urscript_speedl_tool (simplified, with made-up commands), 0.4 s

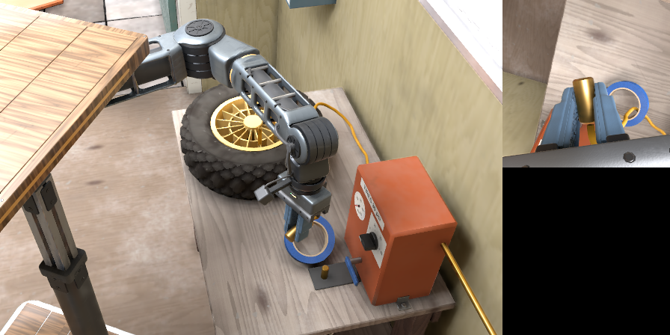R 90 912 721, -7 100 -6, -64 0 77, 20. Camera 1165, 0 72 70, 100 0 0

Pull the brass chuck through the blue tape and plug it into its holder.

speedl(in_tool([-0.095, 0.100, 0.062, 0.01, -0.61, 0.15]), a=5)
rq_move(255)
